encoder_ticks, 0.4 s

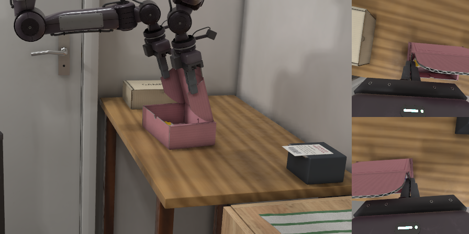R joints 73 31 -100 95 -66 -31 -22, 490 -114 180, 26 -4 -96, -13 -99 1, 2. L joints 6 3 -20 97 -4 -83 15, 521 94 179, 31 -4 -95, -16 -99 -1, 2. Torso joints 946. Base. Camera -451 -1490 581, 52 81 -28, 85 -53 6
2876,2402,909,3125,1294,1695,1793,2,2112,2080,1818,3148,2008,1107,2220,2,946,0,0,2048

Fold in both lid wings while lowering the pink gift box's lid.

2839,2409,813,3213,1438,1458,1845,0,2015,2215,1707,3221,2120,1326,2292,0,945,0,0,2048
